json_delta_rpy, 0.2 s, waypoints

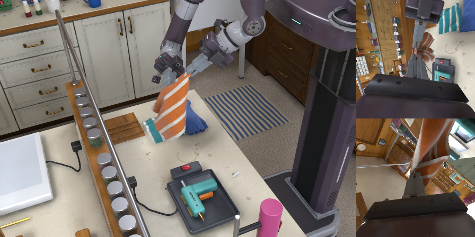R 520 -19 1079, 38 93 -3, -62 23 -75, 3. L 460 22 1145, 68 -29 -68, -64 23 -73, 3. Base. Camera 823 925 1780, -25 -72 -64, -93 36 -4

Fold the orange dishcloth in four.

{"right": {"position": {"x": 1.4, "y": -2.3, "z": 6.3}, "rotation": {"roll": -2.0, "pitch": -4.4, "yaw": 0.1}, "grip": 0.00}, "left": {"position": {"x": -5.3, "y": 0.2, "z": -2.1}, "rotation": {"roll": -2.1, "pitch": -4.7, "yaw": -0.2}, "grip": 0.05}}
